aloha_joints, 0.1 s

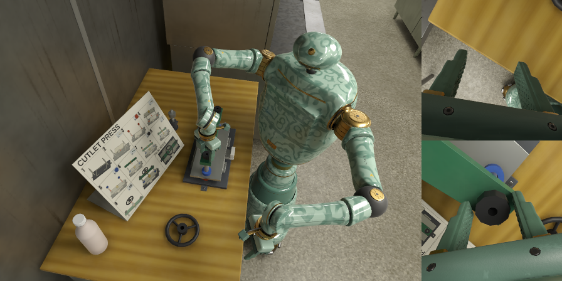R joints 113 17 -115 89 -94 85 -146, 475 -70 1125, 0 0 -100, -10 100 0, 49. L joints 92 52 -89 82 -117 83 -18, 586 319 1119, 32 -14 -94, -42 -91 -1, 58. Torso joints 440. Base. Camera 898 514 2051, -39 -52 -76, -82 57 3
[1.599, 0.902, -1.549, 1.432, -2.043, 1.443, -0.311, 0.53, 1.971, 0.304, -2.012, 1.561, -1.648, 1.492, -2.546, 0.44, 0.440, 0.000, 0.000, 0.000]

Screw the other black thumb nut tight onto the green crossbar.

[1.599, 0.902, -1.549, 1.433, -2.044, 1.443, -0.310, 0.53, 1.971, 0.302, -2.015, 1.559, -1.645, 1.490, -2.698, 0.44, 0.440, 0.000, 0.000, 0.000]
